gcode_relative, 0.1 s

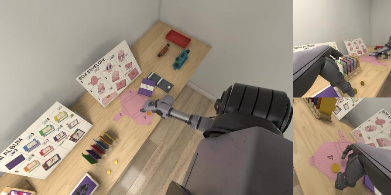R 305 -296 828, 0 0 -100, 94 35 0, 26, tips 16 18 109, 23 75 110, 5 43 74, -11 40 66, -27 38 60. L 322 255 991, 4 -69 -73, -80 42 -44, 96, tips 15 12 123, 26 -105 124, 5 -106 125, -16 -106 122, -40 -102 103. Base. Camera 188 -50 1768, 18 -33 -93, -87 -49 0

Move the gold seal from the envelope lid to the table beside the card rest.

T1 G91 G1 X-0.5 Y0.1 Z-0.4 A0.0 B0.0 C0.0 S26.6
